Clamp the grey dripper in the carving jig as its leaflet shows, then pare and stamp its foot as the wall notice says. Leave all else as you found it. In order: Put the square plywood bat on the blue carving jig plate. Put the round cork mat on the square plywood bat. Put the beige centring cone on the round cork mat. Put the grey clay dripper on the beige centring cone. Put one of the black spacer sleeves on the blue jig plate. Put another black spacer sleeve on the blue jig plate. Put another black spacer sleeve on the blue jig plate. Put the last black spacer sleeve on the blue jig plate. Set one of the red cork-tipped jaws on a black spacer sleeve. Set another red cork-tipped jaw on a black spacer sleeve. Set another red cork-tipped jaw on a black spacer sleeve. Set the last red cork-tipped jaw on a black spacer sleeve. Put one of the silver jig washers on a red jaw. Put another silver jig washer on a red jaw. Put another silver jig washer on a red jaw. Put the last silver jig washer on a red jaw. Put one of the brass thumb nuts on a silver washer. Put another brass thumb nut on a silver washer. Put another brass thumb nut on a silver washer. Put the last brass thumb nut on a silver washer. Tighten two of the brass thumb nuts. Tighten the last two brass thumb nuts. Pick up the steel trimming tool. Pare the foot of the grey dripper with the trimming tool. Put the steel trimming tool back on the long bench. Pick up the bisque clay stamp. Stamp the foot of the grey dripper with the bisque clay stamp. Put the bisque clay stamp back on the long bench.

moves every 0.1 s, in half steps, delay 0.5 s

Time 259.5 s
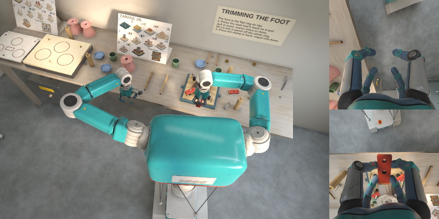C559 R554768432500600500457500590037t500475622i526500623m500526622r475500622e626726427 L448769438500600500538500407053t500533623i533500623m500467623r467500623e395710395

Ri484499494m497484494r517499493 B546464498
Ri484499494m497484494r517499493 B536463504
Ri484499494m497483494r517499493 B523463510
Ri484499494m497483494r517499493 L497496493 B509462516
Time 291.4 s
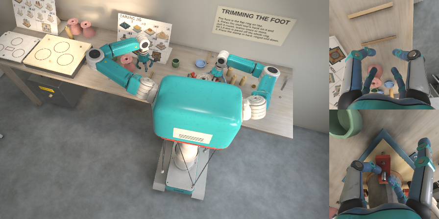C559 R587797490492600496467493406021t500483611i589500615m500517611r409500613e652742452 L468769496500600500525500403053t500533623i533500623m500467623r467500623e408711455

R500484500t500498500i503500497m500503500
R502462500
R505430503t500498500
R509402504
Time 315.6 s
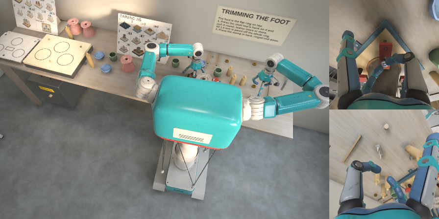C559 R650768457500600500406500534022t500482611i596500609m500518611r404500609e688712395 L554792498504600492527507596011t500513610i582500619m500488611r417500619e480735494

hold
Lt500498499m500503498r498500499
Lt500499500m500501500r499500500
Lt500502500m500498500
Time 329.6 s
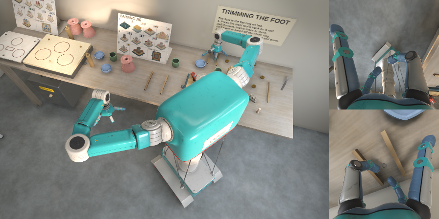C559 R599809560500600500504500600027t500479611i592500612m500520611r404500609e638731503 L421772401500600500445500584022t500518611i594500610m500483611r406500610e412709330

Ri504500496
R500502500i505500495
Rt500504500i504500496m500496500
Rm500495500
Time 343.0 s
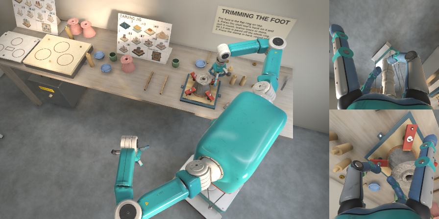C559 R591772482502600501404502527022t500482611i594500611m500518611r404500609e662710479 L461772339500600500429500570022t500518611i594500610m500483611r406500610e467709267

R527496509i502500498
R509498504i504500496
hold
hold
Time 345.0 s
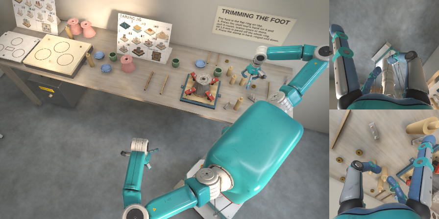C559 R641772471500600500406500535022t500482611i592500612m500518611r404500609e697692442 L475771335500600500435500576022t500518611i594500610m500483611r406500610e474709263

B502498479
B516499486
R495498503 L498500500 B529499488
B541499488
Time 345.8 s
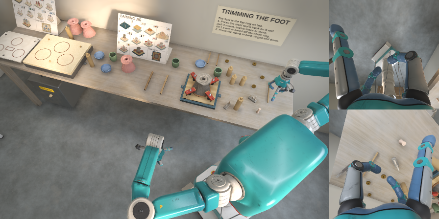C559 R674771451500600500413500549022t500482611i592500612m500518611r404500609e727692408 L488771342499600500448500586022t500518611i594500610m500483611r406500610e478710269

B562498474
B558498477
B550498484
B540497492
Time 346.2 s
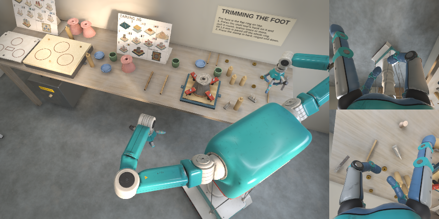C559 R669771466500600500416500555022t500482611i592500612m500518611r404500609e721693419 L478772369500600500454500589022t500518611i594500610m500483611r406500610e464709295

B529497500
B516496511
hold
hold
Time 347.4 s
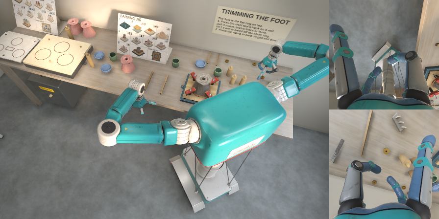C559 R666772489500600500423500564022t500482611i592500612m500518611r404500609e711693438 L464772415500600500464500593022t500518611i594500610m500483611r406500610e440709347

Rt500493505i500500499m500506505r503500502
Rt500480512i493500505m500523513r510500508
Rt500462514i486500509m500540514r518500512
Rt500456508i484500508m500547507r520500511
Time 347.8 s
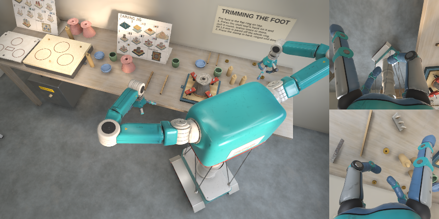C559 R666772489500600500423500564022t500482611i592500612m500518611r404500609e711693438 L464772415500600500464500593022t500518611i594500610m500483611r406500610e440709347

Rt500467502i489500505m500534501r516500508
Rt500478498m500521497
Rt500490498
hold
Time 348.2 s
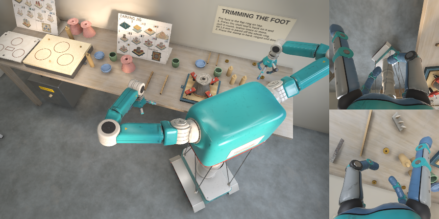C559 R666772489500600500423500564045t500471619i587500616m500529620r409500613e711693438 L464772415500600500464500593022t500518611i594500610m500483611r406500610e440709347

R500498502t500503499i496500500m500497499r505500500
R491498513t500512500i488500500m500489500r513500501
R483498525500498500500r512500500
R477496534t500510499i490500499m500490499r511500499
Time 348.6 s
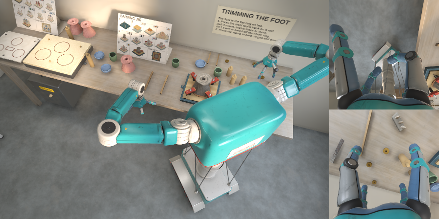C559 R666772489500600500423500564126t500428624i573500623m500571624r427500623e711693438 L464772415500600500464500593022t500518611i594500610m500483611r406500610e440709347

R474496540500498500500t500506499i490500499m500490499r510500499
R468496547500496500500t500505500i489500500m500490500r511500500
R462498556t500505500i488500500m500488500r513500500
R459498561502496500500t500506500i488500500m500488500r513500500
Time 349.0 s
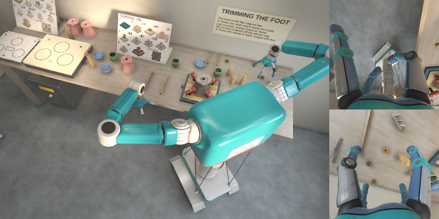C559 R664772492500600500423500563112t500437624i563500624m500563624r437500624e711695441 L464772415500600500464500593022t500518611i594500610m500483611r406500610e440709347

R457498563t500507500i488500500m500488500r512500500
R457496563502496498500t500508500i488500500m500488500r512500500
R457496563t500509500i488500500m500488500r512500500
R456496565500496500500t500509500i488500500m500488500r511500500
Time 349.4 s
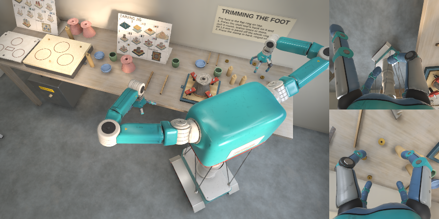C559 R657771502500600499421500562094t500444623i551500623m500552623r450500623e709705453 L464771415500600500464500593022t500518611i594500610m500483611r406500610e440709347

R456498565500496500500t500509500i495500500m500495500r505500500
R456498565502496500500t500512500i495500500m500494500r505500500
R457496563502496500500t500512500i497500500e440514547
R459496563502496500500t500502499i495500499m500495499r505500499
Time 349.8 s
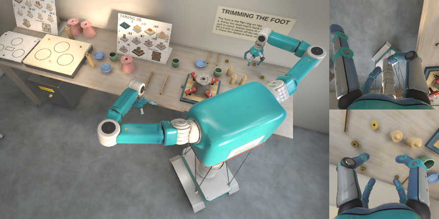C559 R649771514500600500420500560075t500452623i540500623m500540623r462500623e703714463 L464772415500600500464500593022t500518611i594500610m500483611r406500610e440709347

R459498563502496500500t500504498i489500497m500489497r510500497
R460508557502496500500t500502500i499500500m500498500r501500500
R463518554t500507499i496500499m500495499r504500499
R465524550500498498500t500507499i496500499m500496499r504500499
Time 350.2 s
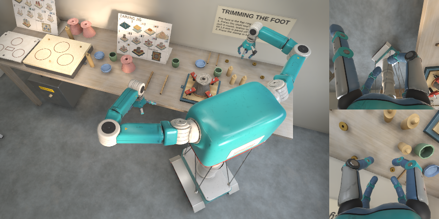C559 R639772528500600499418500558054t500464623i531500623m500531623r470500623e691722475 L464772415500600500464500593022t500518611i594500610m500483611r406500610e440709347

R470530547500496500500t500500501i502500501m500502501r498500501
R479540533t500499501i504500501m500505501r495500501
R488550518r494500502
R494554509
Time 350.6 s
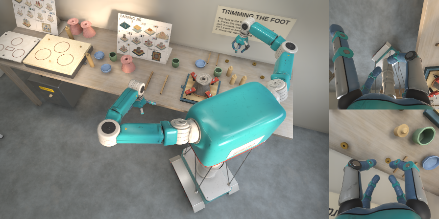C559 R630773541500600500417500555042t500469623i525500622m500525622r476500622e677724483 L464772415499600500464500593022t500518611i594500610m500483611r406500610e440710347

R495554505
R497554504
R500552500
R500546498
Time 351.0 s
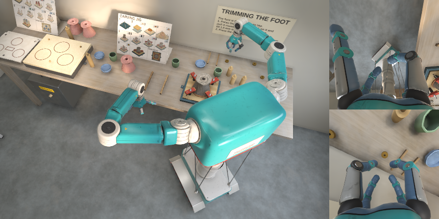C559 R625783550500600499416500554042t500472623i527500623m500527623r473500623e663730488 L464772415500600500464500593022t500518611i594500610m500483611r406500610e440710347

R500540500
R502534500
R500528498
R500516498
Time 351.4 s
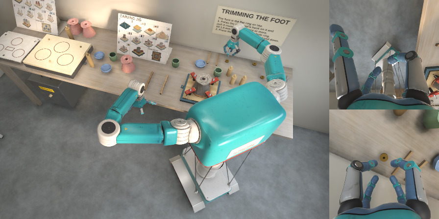C559 R624795551500600499416500554043t500472623i528500623m500528623r472500623e660736488 L464772415500600500464500593022t500518611i594500610m500483611r406500610e440710347

hold
hold
hold
hold
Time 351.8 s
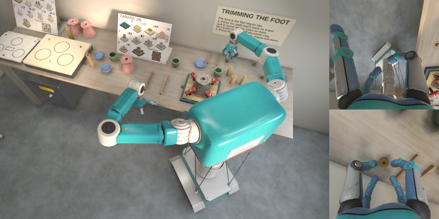C559 R624803551500600499416500554043t500472623i528500623m500528623r472500623e659739488 L464772415500600500464500593022t500518611i594500610m500483611r406500610e440710347

hold
R502494498
hold
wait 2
R500512498
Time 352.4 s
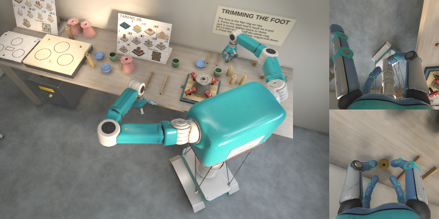C559 R624804551500600500416500554043t500472623i528500623m500528623r472500623e658740488 L464772415500600500464500593022t500518611i594500610m500483611r406500610e440710347

R501526496
R501530496
R500526498
R500524498
R500520498
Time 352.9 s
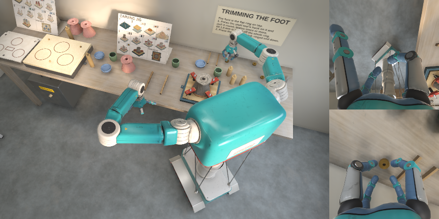C559 R624804551500600500416500554043t500472623i528500623m500528623r472500623e658741488 L464772415500600500464500593022t500518611i594500610m500483611r406500610e440710347

R500512500
hold
Rr499500500
hold
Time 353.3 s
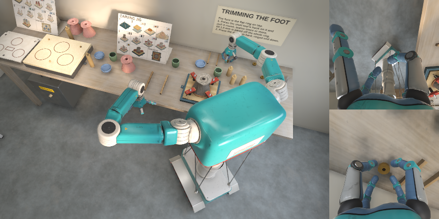C559 R624811550500600499416500554043t500472623i528500623m500528623r472500623e657744487 L464772415500600500464500593022t500518611i594500610m500483611r406500610e440710347

Rt500504500i497500500m500496500r504500500
Rt500512500i489500500m500489500r512500500
Rm500489500
Rt500511500i489500500m500489500r511500500
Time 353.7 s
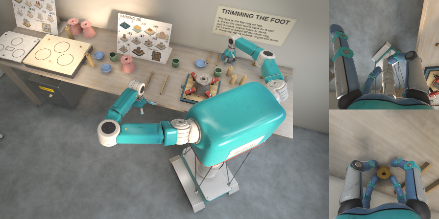C559 R624813550500600499416500554043t500472623i528500623m500528623r472500623e656745487 L464772415500600500464500593022t500518611i594500610m500483611r406500610e440710347

Rt500504498i495500498m500495498r506500498
Rt500507496i491500496m500490495r511500495
Rt500511494i486500492m500484491r516500491
Ri486500493
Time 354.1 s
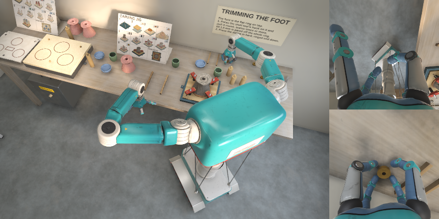C559 R624813550500600499416500554037t500475623i526500623m500525623r475500623e656745487 L464772415500600500464500593022t500518611i594500610m500483611r406500610e440710347

Rt500510495
hold
hold
R500476498e510482502
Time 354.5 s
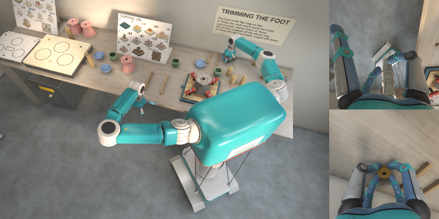C559 R624813550500600500416500554024t500482623i519500623m500519623r482500623e656745487 L464772415500600500464500593022t500518611i594500610m500483611r406500610e440710347

R500450498
R502416498502500500500
R501394496
R499376496
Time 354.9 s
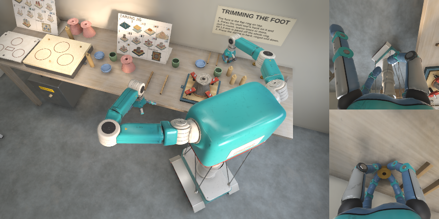C559 R624813550500600499416500554023t500482622i518500622m500518622r482500623e656745487 L464772415500600500464500593022t500518611i594500610m500483611r406500610e440710347

R496374489
R483384462500498500500
R469404432498494500500
R456440405498492500500e537476489
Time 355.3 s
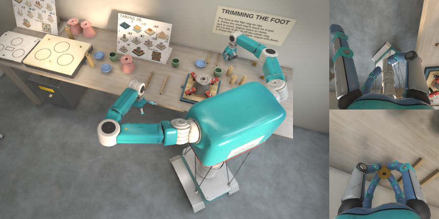C559 R624804550500600500416500554023t500482622i518500622m500518622r482500623e659739488 L464772415500600500464500593022t500518611i594500610m500483611r406500610e440709347

R447474389500492500500e535488489
R442494382498490500500e524500491
R441498380498490502500e507506497
R441498380498490502500e496508501
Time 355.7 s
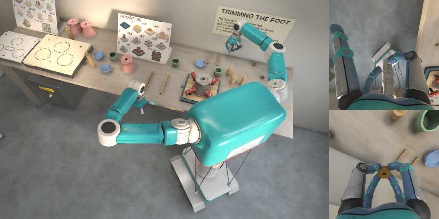C559 R621776545500600500415500553023t500482622i518500622m500518622r482500623e667726487 L464772415500600500464500593022t500518611i594500610m500483611r406500610e440709347

R441500380498490500500e487506505
R442500382498490500500
R442498382500492502500
R442498382500492502500
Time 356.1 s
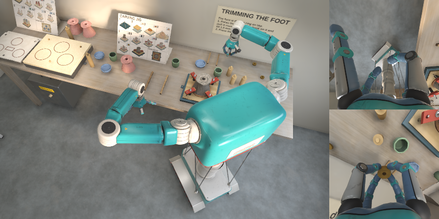C559 R610770522500600500412500547023t500482622i518500622m500518622r482500623e672725486 L464772415500600500464500593022t500518611i594500610m500483611r406500610e440709347

R442498382498490500500
R442498384498490500500
R445504387498490500500
R451518398500492502500
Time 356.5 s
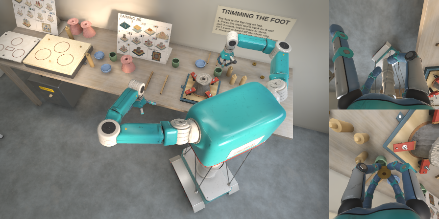C559 R597771497501600500408500540023t500482622i518500622m500518622r482500623e667727487 L464772415500600500464500593022t500518611i594500610m500483611r406500610e440710347

R460536416500494502500
R473544450
R488546477498498500500
R499528494
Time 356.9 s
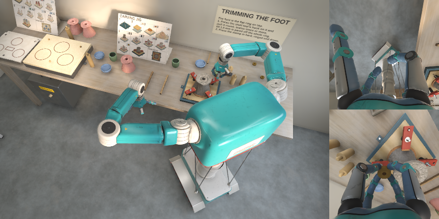C559 R584771472500600500406500534023t500482622i518500622m500518622r482500623e651730490 L464772415500600500464500593022t500518611i594500610m500483611r406500610e440710347

hold
hold
hold
R498510500
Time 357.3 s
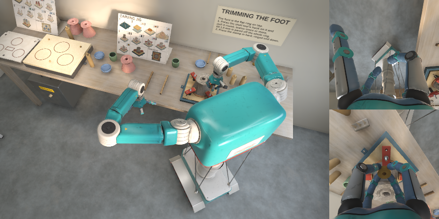C559 R577779458500600500405500530023t500482622i518500622m500518622r482500623e641736490 L464772415500600500464500593022t500518611i594500610m500483611r406500610e440710347

R498524500
R498526500
R498522500
R498516500
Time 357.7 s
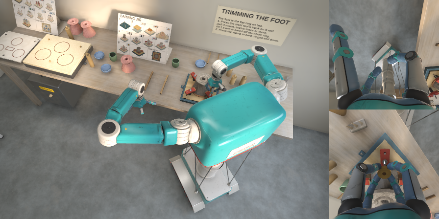C559 R577782457500600500405500530023t500482622i518500622m500518622r482500623e641737490 L464772415500600500464500593022t500518611i594500610m500483611r406500610e440710347

R498510500
R500508500
R500508500
R500512498
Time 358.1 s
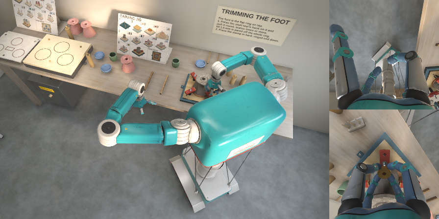C559 R576786458500600500405501530023t500482622i518500622m500518622r482500623e641739489 L464772415500600500464500593022t500518611i594500610m500483611r406500610e440710347

R500516498
hold
hold
R500498498
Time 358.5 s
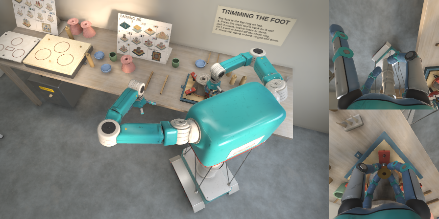C559 R576790458501600500405501530023t500482622i518500622m500518622r482500623e641742489 L464772415500600500464500593022t500518611i594500610m500483611r406500610e440710347

hold
hold
R500496498
Rt500505498i493500497m500492497r508500497
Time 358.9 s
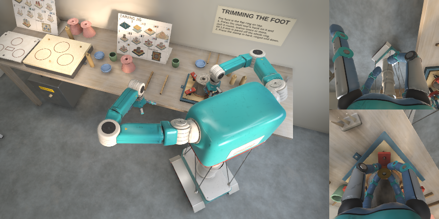C559 R576792458500600500405500530023t500482622i518500622m500518622r482500623e641743488 L464772415500600500464500593022t500518611i594500610m500483611r406500610e440710347

Rt500499500i499500500m500499500r501500500
Rt500498500i502500500m500501500r499500500
Rt500497500i503500500m500503500r497500500
Rt500497500i504500500m500504500r497500500
